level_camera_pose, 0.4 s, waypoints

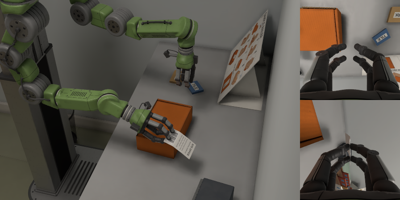R 21 1093 1085, 87 35 -36, 32 -94 -14, 0, tips 18 -5 145, 18 6 146, -18 6 146, -18 -5 145. L 101 1088 1388, 1 100 -1, 37 0 93, 18, tips 19 17 147, 18 -17 146, -18 -17 146, -18 17 147. Base. Camera 1253, -3 65 76, 100 4 0
R505773521587535464532406486000t500500500i500500500m500500500r500500500 L525772597501600499537500593018t500500500i500500500m500500500r500500500 B500500500

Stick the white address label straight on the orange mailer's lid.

R493776559587534466532406487000t500509495i500485493m500487494r500512494
